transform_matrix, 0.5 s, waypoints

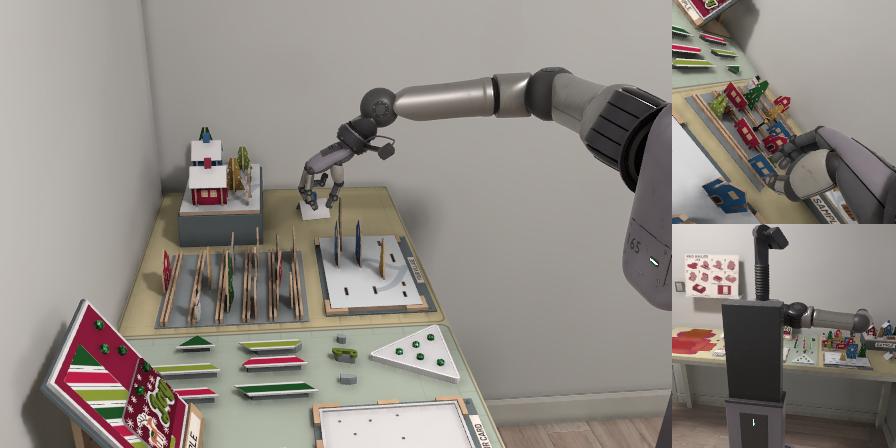R 451 -484 129, 4 1 -100, 100 6 4, 14, tips 12 26 104, 20 53 105, 5 53 105, -8 34 55. Base. Camera 550 622 614, -10 -90 -43, -99 11 1
matrix: -0.059 0.997 0.044 0.451 0.998 0.059 0.005 -0.484 0.003 0.045 -0.999 0.129; gripper: 0.014; thumb: 0.012 0.026 0.104; index: 0.020 0.053 0.105; middle: 0.005 0.053 0.105; ring: -0.008 0.034 0.055
base: 0.000 0.000 0.000

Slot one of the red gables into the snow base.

matrix: -0.009 1.000 0.007 0.573 1.000 0.009 0.000 -0.496 0.000 0.007 -1.000 0.103
